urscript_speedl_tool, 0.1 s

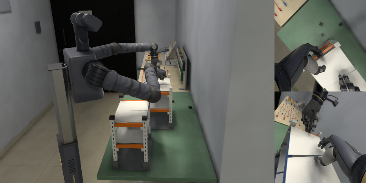R 144 590 1735, 21 92 32, 53 -38 75, 38, tips 16 21 124, 24 74 125, 6 74 125, -10 40 66, -21 39 60. L 142 585 1868, 1 68 -73, -14 -72 -68, 40, tips 15 -19 124, 24 -74 125, 7 -74 126, -10 -40 66, -21 -39 60. Base. Camera 903, -1 36 93, 100 4 0

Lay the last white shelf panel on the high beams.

speedl(in_tool([0.007, 0.020, -0.029, 0.00, 0.00, 0.00]), a=5) # right
rq_move(147) # right
set_thumb([-0.011, -0.011, 0.003]) # right
set_index([0.000, 0.000, 0.000]) # right
set_middle([0.000, 0.000, 0.000]) # right
set_ring([0.000, 0.000, 0.000]) # right
set_little([0.000, 0.000, 0.000]) # right
speedl(in_tool([0.005, 0.037, -0.023, 0.00, 0.00, 0.00]), a=5) # left
rq_move(143) # left
set_thumb([0.000, 0.000, 0.000]) # left
set_index([0.000, 0.000, 0.000]) # left
set_middle([-0.002, -0.012, -0.009]) # left
set_ring([0.000, 0.000, 0.000]) # left
set_little([0.000, 0.000, 0.000]) # left
set_base([0.000, 0.000, 0.00])
